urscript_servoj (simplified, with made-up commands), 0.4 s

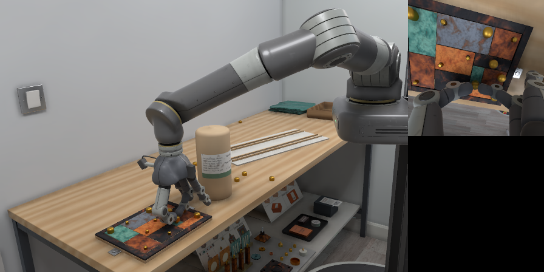R joints -72 73 -62 86 47 76 80, 575 343 29, 0 -1 -100, -29 -96 1, 9, tips 0 -19 158, 30 112 168, 0 14 160, -30 110 169. Torso joints 715. Base. Camera 268 1203 510, 24 -93 -28, -97 -23 -5
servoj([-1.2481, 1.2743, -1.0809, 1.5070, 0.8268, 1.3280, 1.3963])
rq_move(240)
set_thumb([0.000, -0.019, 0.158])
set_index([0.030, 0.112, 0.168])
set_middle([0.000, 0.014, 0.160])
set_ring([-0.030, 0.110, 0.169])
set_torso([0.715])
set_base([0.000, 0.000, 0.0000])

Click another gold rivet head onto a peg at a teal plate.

servoj([-1.2388, 1.2970, -1.0662, 1.4940, 0.8468, 1.3107, 1.4020])
rq_move(255)
set_thumb([0.000, -0.012, 0.155])
set_index([0.030, 0.107, 0.170])
set_middle([0.000, 0.004, 0.155])
set_ring([-0.030, 0.106, 0.171])
set_base([0.000, 0.000, -0.0003])
